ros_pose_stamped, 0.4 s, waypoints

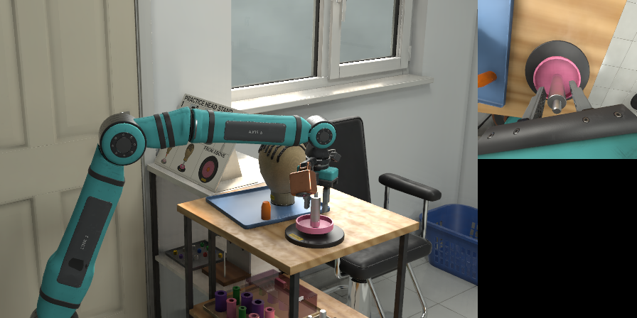R 799 -216 95, 0 0 -100, 50 -86 0, 46. Camera -309 -1720 817, 47 83 -30, 87 -49 0
pose: {position: {x: 0.7986, y: -0.2156, z: 0.0954}, orientation: {x: -0.965, y: -0.261, z: 0.000, w: 0.002}}
gripper: {position: 0.0461}

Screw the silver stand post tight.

pose: {position: {x: 0.7979, y: -0.2157, z: 0.0954}, orientation: {x: -0.697, y: -0.717, z: -0.001, w: 0.001}}
